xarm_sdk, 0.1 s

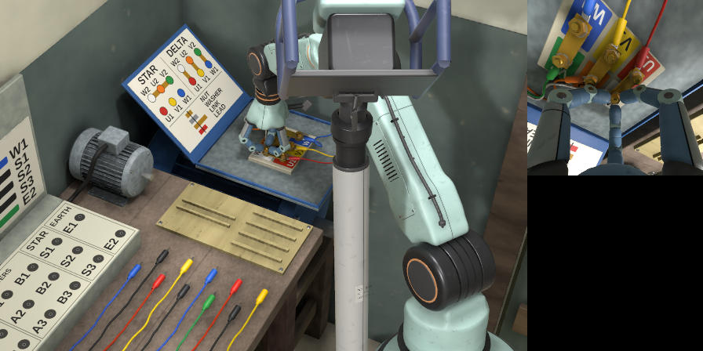R 561 91 28, 1 0 -100, -78 62 0, 16, tips 0 -16 132, 14 8 132, -14 8 132. Base. Camera -847 685 1344, 68 -28 -67, -37 -93 2
arm.set_servo_cartesian([561.3, 90.6, 27.8, -179.8, 0.4, -128.3])
arm.set_gripper_position(94)
arm.move_thumb(0.0, -15.8, 132.4)
arm.move_index(13.9, 7.9, 132.5)
arm.move_middle(-13.6, 8.1, 132.5)
base.move(0.0, 0.0, 0.0)

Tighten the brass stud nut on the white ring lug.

arm.set_servo_cartesian([561.1, 90.7, 27.5, -179.7, 0.4, -128.6])
arm.set_gripper_position(81)
arm.move_thumb(0.0, -13.4, 132.4)
arm.move_index(12.0, 6.9, 132.5)
arm.move_middle(-11.6, 6.7, 132.6)
